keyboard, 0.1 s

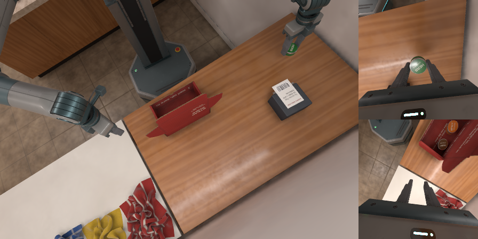R -359 699 168, 0 100 0, 80 0 -60, 38. L 369 834 539, 4 100 -6, 88 -1 47, 55. Base. Camera 922, -15 95 27, 99 16 0

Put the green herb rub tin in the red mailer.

L> a21 r3 s9 x6
